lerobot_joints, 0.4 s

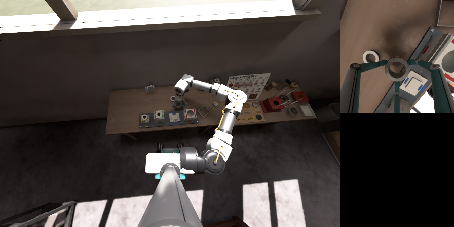R joints 93 33 -104 94 -90 77 54, 514 -74 86, 1 0 -100, -99 -11 -1, 65, tips 0 -39 199, 33 19 200, -33 19 200. Torso joints 403. Base. Camera 46 -6 1063, 36 1 -93, 1 -100 0
{"j1.pos": 92.9, "j2.pos": 33.4, "j3.pos": -103.8, "j4.pos": 93.6, "j5.pos": -89.7, "j6.pos": 77.1, "j7.pos": 53.7, "grip.pos": 37, "thumb_x.pos": 0.0, "thumb_y.pos": -39.2, "thumb_z.pos": 199.4, "index_x.pos": 33.5, "index_y.pos": 18.8, "index_z.pos": 200.1, "middle_x.pos": -33.2, "middle_y.pos": 19.2, "middle_z.pos": 199.7, "t1.pos": 403.4, "forward.pos": 0.0, "left.pos": 0.0, "turn_left.pos": 0.0}

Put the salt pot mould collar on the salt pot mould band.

{"j1.pos": 101.1, "j2.pos": 46.6, "j3.pos": -100.4, "j4.pos": 106.2, "j5.pos": -82.4, "j6.pos": 82.5, "j7.pos": 52.2, "grip.pos": 29, "thumb_x.pos": 0.0, "thumb_y.pos": -27.4, "thumb_z.pos": 197.7, "index_x.pos": 16.5, "index_y.pos": 9.3, "index_z.pos": 196.4, "middle_x.pos": -14.8, "middle_y.pos": 9.4, "middle_z.pos": 195.9, "t1.pos": 401.9, "forward.pos": 0.0, "left.pos": -0.1, "turn_left.pos": 0.0}
